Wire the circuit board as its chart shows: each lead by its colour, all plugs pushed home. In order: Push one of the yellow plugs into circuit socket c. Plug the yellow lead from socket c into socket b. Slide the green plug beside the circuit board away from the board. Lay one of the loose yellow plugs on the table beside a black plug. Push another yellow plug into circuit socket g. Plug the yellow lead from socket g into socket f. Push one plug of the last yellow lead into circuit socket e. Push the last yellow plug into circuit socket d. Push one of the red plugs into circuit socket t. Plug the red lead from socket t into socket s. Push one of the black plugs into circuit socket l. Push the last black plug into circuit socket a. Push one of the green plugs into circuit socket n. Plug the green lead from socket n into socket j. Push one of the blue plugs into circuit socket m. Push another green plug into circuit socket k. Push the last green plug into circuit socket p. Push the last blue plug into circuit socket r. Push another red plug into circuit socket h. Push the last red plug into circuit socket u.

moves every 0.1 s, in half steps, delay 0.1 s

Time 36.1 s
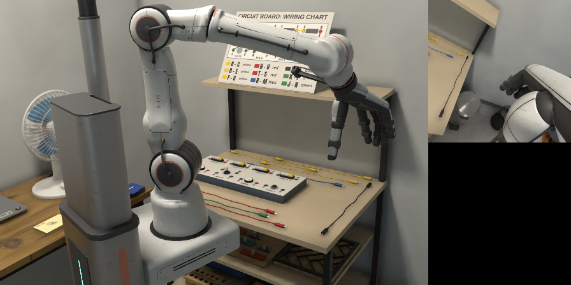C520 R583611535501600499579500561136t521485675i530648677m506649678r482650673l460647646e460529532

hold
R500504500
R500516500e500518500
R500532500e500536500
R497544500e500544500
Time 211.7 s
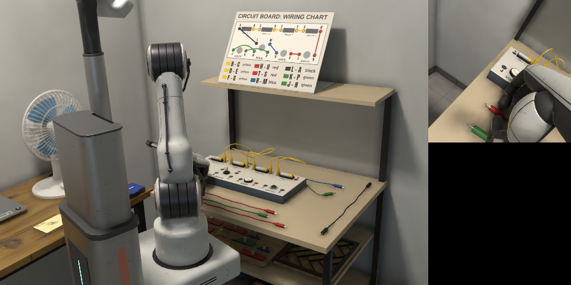C520 R462693660489599509552498585008t525545655i525587657m509562605r486557594l469556585e464554555

Rt499502500i500497500
Rt499504500i500495500
Rt500504500
Rt500503500i500495500
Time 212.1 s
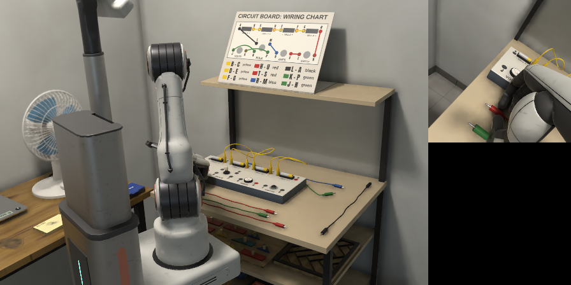C520 R462694660489599509552498585004t524548654i525584657m509562605r486557594l469556585e464554556

Rt500503500i500495500
Ri501495500
Rt500503500i501495500
Rt500500499i500499499l501500499
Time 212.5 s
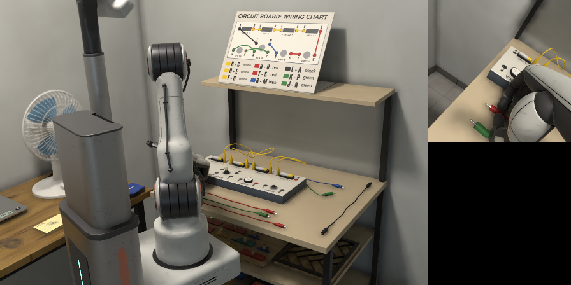C520 R462694660488599508552499585000t524551654i526580657m509562605r486557594l469556585e464554556

Rt500503498i500497498m500500496r500500497l501500497
R501498496t501506498i501495497m500499495r500500496l501500496
R501492496t501506498r500500496
R501484498t501507498i501494498m500500495r500500496l501501496
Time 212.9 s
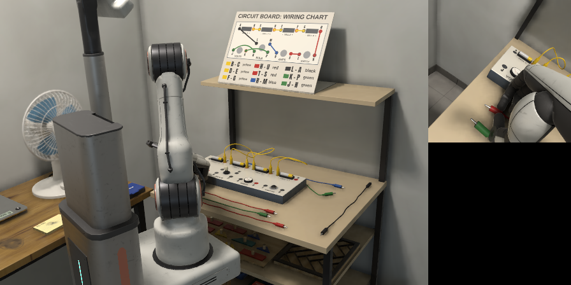C520 R462694660488599508552499585000t524552654i526579656m509561601r486557590l470556582e464554555

R500480500m500500495r500500496
R500476500i501493497r500501496l501501497
R500476497t501507498m500500496r500501496l500501497
R501476498m500500496r500501496l500501497
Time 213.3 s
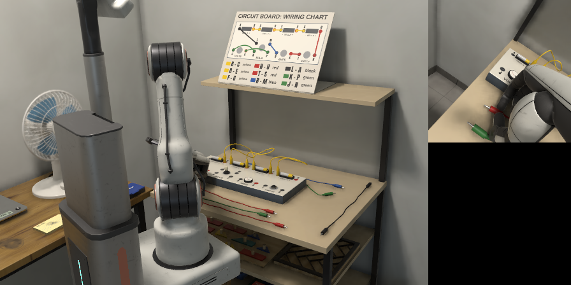C520 R462689660489599508552499585000t524552654i526578656m509561596r486558586l470557578e464553551

R501476498
Rm500501496r499501497l500501497
hold
Rt502507497m500502498r499502498l500501498
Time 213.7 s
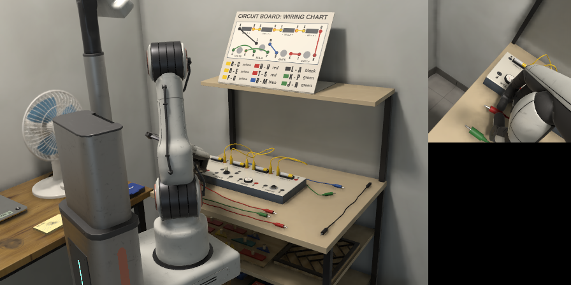C520 R462686660489599508552499585000t524552654i526578656m509562591r486558582l470558574e465553549

R501498498
hold
R501494498i501492496m500501499r500502499
R512480495500500494500t501508496
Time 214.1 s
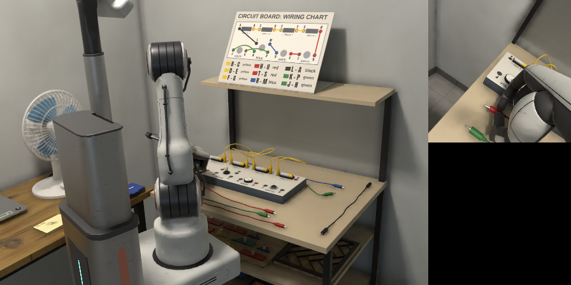C520 R462686660489599508552499585000t524552654i526578656m509564590r486560580l469559573e465553549

R526464491498502487500t502509496i502491496r500501499
R539448486496502483500
R547436482494504479500
R558430476492504475500
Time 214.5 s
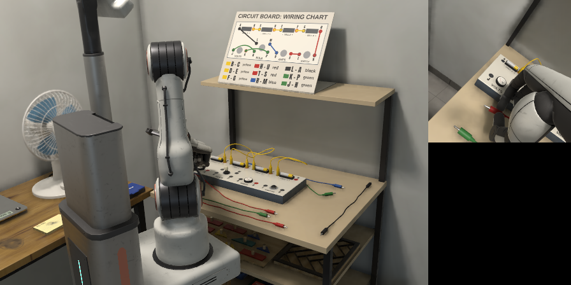C520 R469677658498600506553496585000t524552654i527578657m509564589r486561580l469559573e466551540

R566436470488504474500
R577456463484504473500
R583476458479504472500
R590490456477504472500
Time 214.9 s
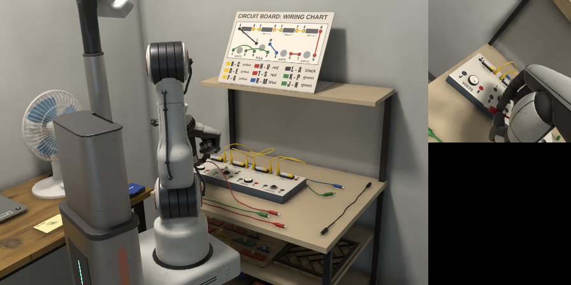C520 R485666650517599497554493584000t524552654i527578657m509564589r486561580l469559573e466551533

R592496455477504472500
R593498456478504470500
R595498460479504469500
R597500470479504469500
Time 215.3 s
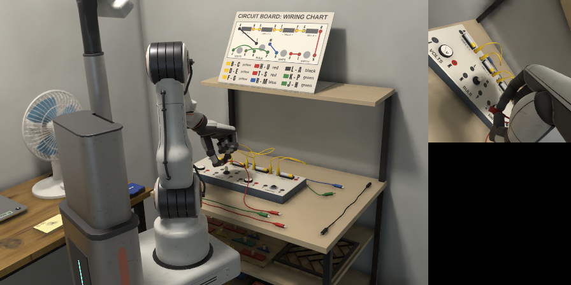C520 R506664640536592481556496583000t524552654i527578657m509564589r486561580l469559573e467551535

R599502480478504470500
R597512486478502470500
R593524490478500470500
R577538493481498473500
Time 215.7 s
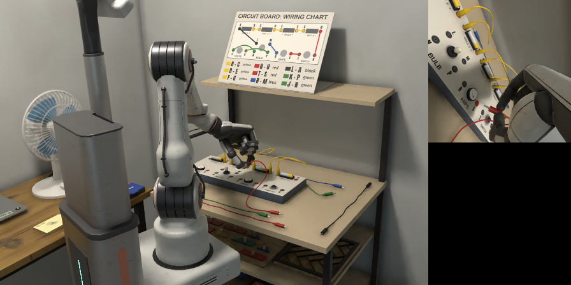C520 R528665635552578466557498582000t524552654i527578657m509564589r486561580l469559573e469552547

R561544494483498477500
R542542494486498483500
R531534495492498488500
R515518497497498492500
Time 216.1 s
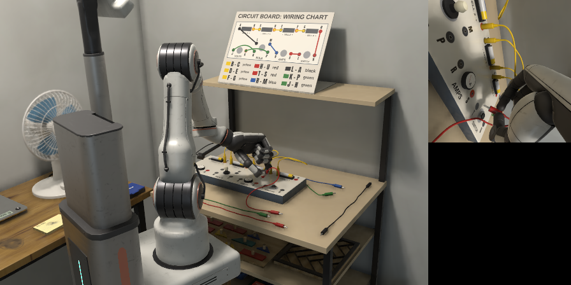C520 R541674634562565457556500583000t524552654i527578657m509564589r486561580l469559573e472556559

hold
hold
R500498497
hold
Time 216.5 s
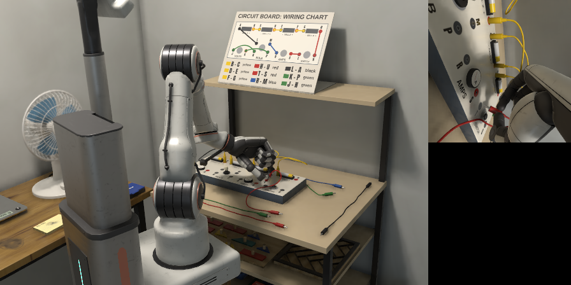C520 R541675634564564457556500583000t524552654i527578657m509564589r486561580l469559573e472556561

hold
hold
hold
R500500497
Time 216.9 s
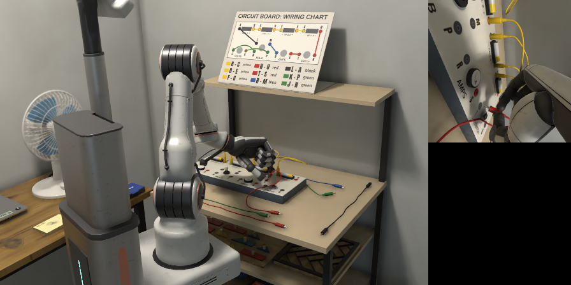C520 R541675634564564457556500583000t524552654i527578657m509564589r486561580l469559573e472556561

R498506496
R495512493
R501512493
R508508497
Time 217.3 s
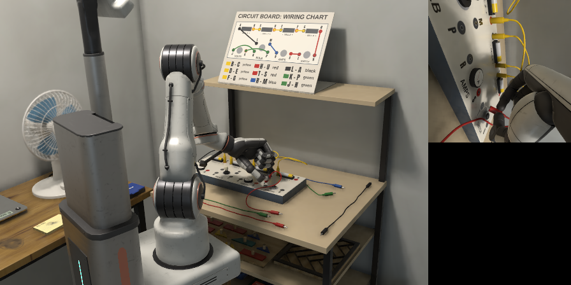C520 R541677633564564457556500583000t524552654i527578657m509564589r486561580l469559573e472557562

R514506499
R513506498
R503502497
R490496499
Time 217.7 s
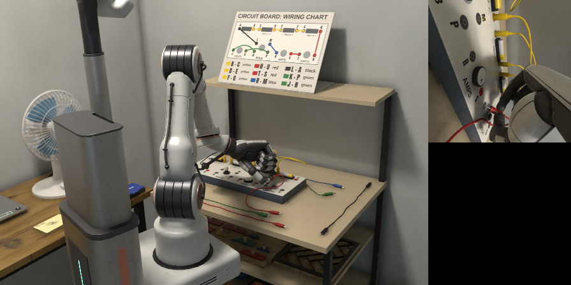C520 R543678633564564457556500583000t524552654i527578657m509564589r486561580l469559573e473557563

R485492503
R486496504
R488498505
R488500505
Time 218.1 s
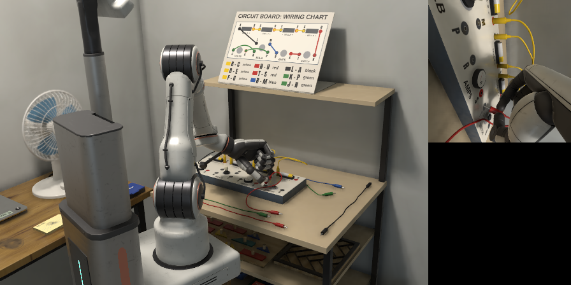C520 R541677634564564457556500583000t524552654i527578657m509564589r486561580l469559573e472557563

R488502505
R488504505
R493506502
R497508500
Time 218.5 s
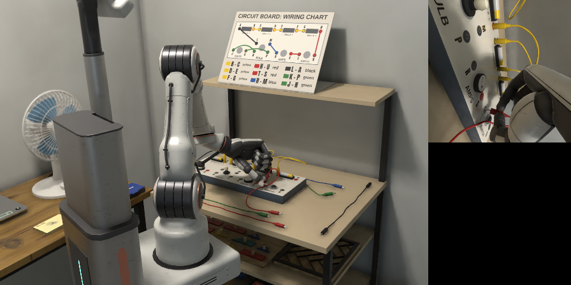C520 R538677636564564457556499583000t523552654i527578657m509564589r486561580l469559573e471557563

hold
hold
hold
R500496497
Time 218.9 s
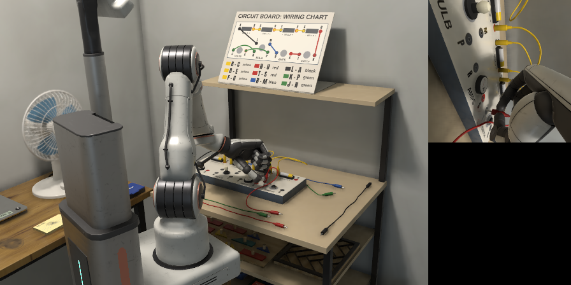C520 R538678636564564457556500583000t523552654i527578657m509564589r486561580l469559573e471557564

R501490496
R504484495
R507482495
R505488497
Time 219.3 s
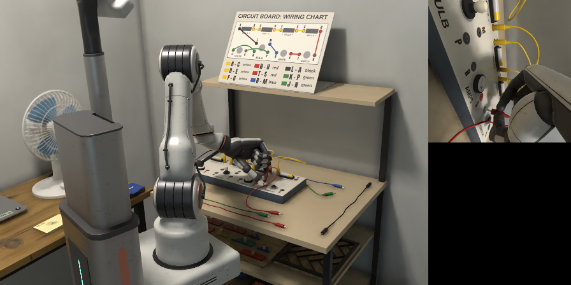C520 R538676635564564457556500583000t525552654i527578657m509564589r486561580l469559573e471556562

hold
hold
R497506497
R495512496
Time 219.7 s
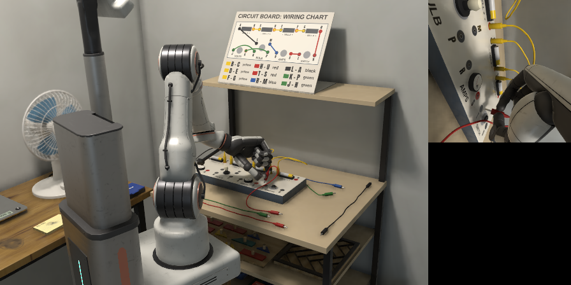C520 R539675635564564457556500583000t525552654i527578657m509564589r486561580l469559573e471556562

R501512496
R510508498
R514506496
R514506496
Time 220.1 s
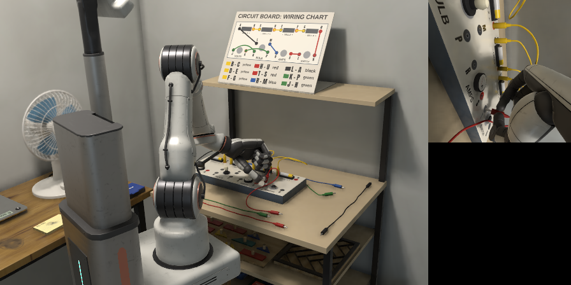C520 R540678635564564457556500583000t525552654i527578657m509564589r486561580l469559573e472557563

R501502498
R490498499
R489496501t501508497
R490500502
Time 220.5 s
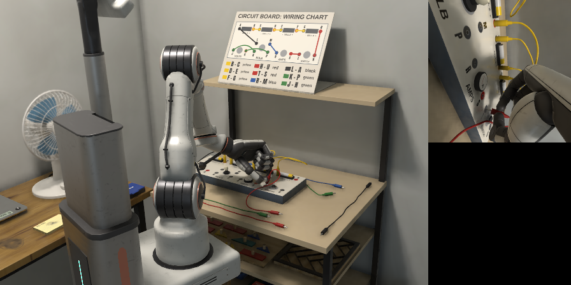C520 R539678635564564457556500583000t525552654i527578657m509564589r486561580l469559573e472557563

R490502502t501509496
R490502502
R494502500
R498504499
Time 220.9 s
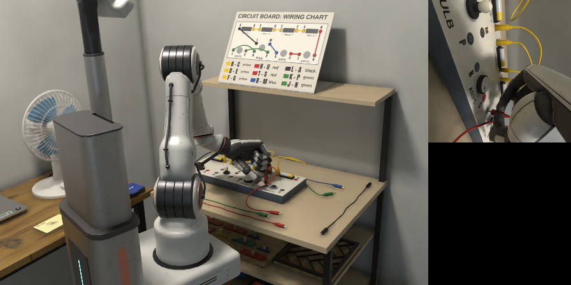C520 R538678636564564457556500583000t524552655i527578657m509564589r486561580l469559573e471558564

hold
hold
hold
hold
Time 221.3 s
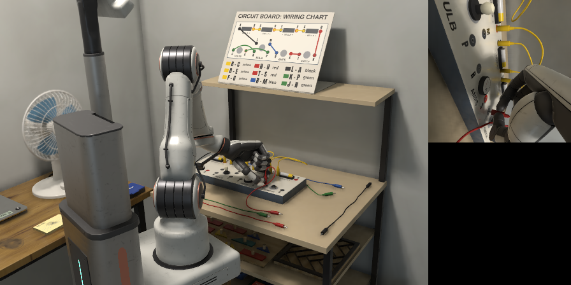C520 R538679636564564457556500583000t524552655i527578657m509564589r486561580l469559573e471558565

R500502497t501507497i501492496
R498506499t502512495i502488494m500499501
Rt502518491i503482490m500499502r500500501l500500501
Rt503521489i504480487
R500500497t502515492i502486490m500499504r500499502l501499502
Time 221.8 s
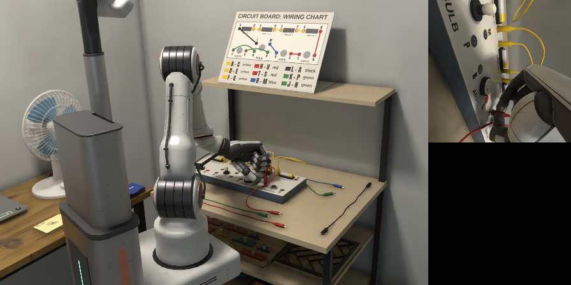C520 R537680636564564457556500583000t524553655i527578658m509563590r486561580l469559573e471558565

R501496496501500498500t501505497i500497496m500498510r500498506l501499505
R504486493510500495500t501498500i500505499m500499507r500497511l501498506
R506478490516500490500t501496500i500506499m500497507
R503482490518500489500i499506500m499499505r500499507
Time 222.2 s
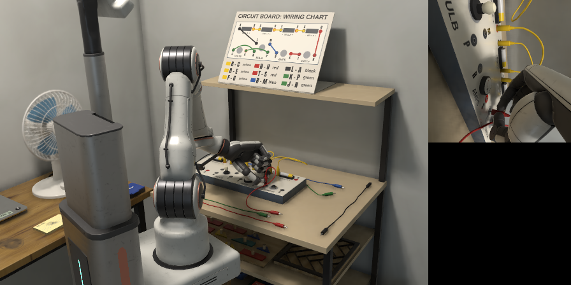C520 R538677635566564461556492583000t525552654i526582656m509561599r486557591l469557579e471557563

R502494494515500489500t500497500i499503500l500500502
Rt500499500i499500500m500501503l500500502
Ri500499500m500501502l500500502
R500500497t500501500l500500502
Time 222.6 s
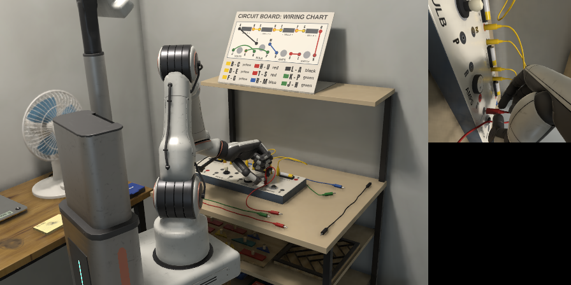C520 R538677635569563466555484582003t525549655i525585656m509560604r486557594l469557581e470557563

Rt500503500i500498500m500501502l501499503
Rt500505500i501495500
Rm500501501
Rt500503500i501495500
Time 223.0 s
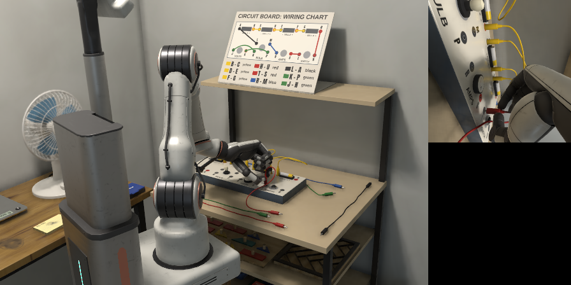C520 R538677635569563465555484582000t525553655i526582657m509561605r486557594l470556584e470557563

Rt500502498i500497498m500501499r500500499
Rt501510495i501490494m500500496r500500496l500500497
Rt502517490i503483489m500499495l501500496
Rt503518490i504482490m500500495r500500496l501501496
